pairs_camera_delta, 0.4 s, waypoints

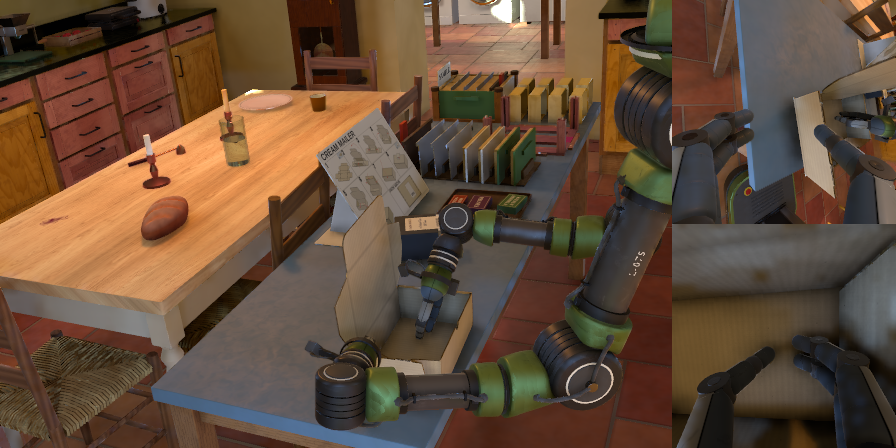R 185 222 1634, -19 88 42, 35 -34 87, 19, tips 0 -19 146, 12 17 146, -12 17 146. L 25 266 1318, -6 36 93, 46 -82 35, 66, tips 0 42 145, 12 -41 146, -12 -41 146. Base. Camera 915, -11 -91 -41

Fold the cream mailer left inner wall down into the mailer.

R: position x=+2 y=+11 z=+6 rotation rx=-0.4 ry=-0.1 rz=+0.1 grip=+15 thumb thumb_x=+0 thumb_y=+0 thumb_z=+0 index index_x=+0 index_y=+0 index_z=+0 middle middle_x=+0 middle_y=+28 middle_z=+5 | L: position x=+2 y=+8 z=+10 rotation rx=+0.7 ry=+1.2 rz=-0.4 grip=-5 thumb thumb_x=+0 thumb_y=-4 thumb_z=+0 index index_x=+0 index_y=+3 index_z=+0 middle middle_x=+0 middle_y=+3 middle_z=+0 | base forward=+0 left=+0 turn_left=+0.0
